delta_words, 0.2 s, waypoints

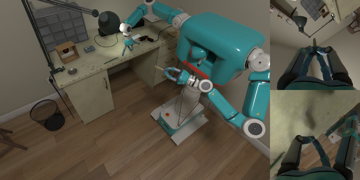R -30 746 1077, 18 98 9, 63 -5 -78, 0, tips 0 -10 121, 93 0 112, 0 0 120, -91 0 112. L 176 545 591, -89 -7 45, -3 99 10, 3, tips 0 8 123, 5 0 122, 0 -9 123, -5 0 123. Camera 1540, 0 77 64, 100 -1 0

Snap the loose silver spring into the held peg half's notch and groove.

R right 22 down 4 near 6 tipaway 2 ccw 2 tipright 5t500504498i495500504m500496497r505500504 L right 0 close 3t501476482i470499473m503536466r534500466
